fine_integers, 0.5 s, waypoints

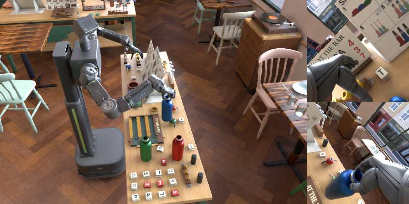R 556 -337 269, 1 -1 -100, 94 35 1, 25, tips 13 20 104, 21 58 106, 5 57 105, -8 34 48, -18 35 43. L 409 446 105, 0 0 -100, -100 1 0, 81, tips 13 10 103, 18 -89 104, 3 -90 105, -11 -90 102, -24 -88 86. Base. Camera 323 -1529 1312, 9 74 -66, 99 -12 -1
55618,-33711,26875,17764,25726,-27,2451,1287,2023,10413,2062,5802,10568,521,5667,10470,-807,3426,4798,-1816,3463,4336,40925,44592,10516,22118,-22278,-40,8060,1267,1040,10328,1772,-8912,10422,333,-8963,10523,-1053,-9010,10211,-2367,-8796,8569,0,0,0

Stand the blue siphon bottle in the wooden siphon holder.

49157,-20817,28875,13389,28412,67,1021,1496,4117,9789,1861,4524,10222,470,4789,10168,-810,3450,4773,-1768,3391,4399,40894,44599,10552,22148,-22266,-104,8060,1267,1032,10331,1773,-8904,10425,334,-8954,10524,-1053,-9009,10211,-2366,-8790,8572,-56,11,1
